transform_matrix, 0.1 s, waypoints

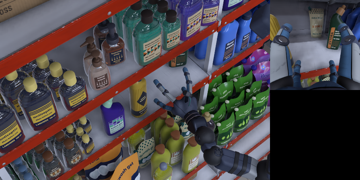R 526 88 1249, 98 -20 -2, -16 -69 -71, 150, tips 0 -86 147, 86 0 147, 0 86 147, -86 0 147. Base. Camera -199 760 2628, 47 -33 -82, -61 -79 -4
matrix: -0.128 -0.161 0.979 0.526 -0.695 -0.690 -0.204 0.088 0.708 -0.706 -0.024 1.249; gripper: 0.150; thumb: 0.000 -0.086 0.147; index: 0.086 0.000 0.147; middle: 0.000 0.086 0.147; ring: -0.086 0.000 0.147
base: 0.000 0.000 0.000

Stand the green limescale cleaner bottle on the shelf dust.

matrix: -0.249 -0.279 0.927 0.550 -0.660 -0.652 -0.373 0.003 0.709 -0.705 -0.022 1.245
base: 0.000 0.001 0.000
